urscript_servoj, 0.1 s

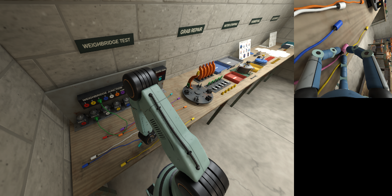R joints -6 47 140 84 -56 76, 279 -172 867, 5 -82 -57, -86 -33 40, 18, tips 0 -16 145, 16 9 147, -14 11 146. Torso joints 310. Base. Camera 39 168 1567, 62 -38 -69, -52 -85 0
servoj([-0.1121, 0.8229, 2.4505, 1.4705, -0.9735, 1.3326])
rq_move(222)
set_thumb([0.000, -0.016, 0.145])
set_index([0.016, 0.009, 0.147])
set_middle([-0.014, 0.011, 0.146])
set_torso([0.310])
set_base([0.000, 0.000, 0.0000])

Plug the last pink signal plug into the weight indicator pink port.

servoj([-0.1035, 0.8423, 2.4448, 1.4521, -0.9714, 1.3475])
rq_move(217)
set_thumb([0.000, -0.019, 0.147])
set_index([0.015, 0.009, 0.147])
set_middle([-0.017, 0.009, 0.147])
set_base([0.000, 0.000, 0.0003])
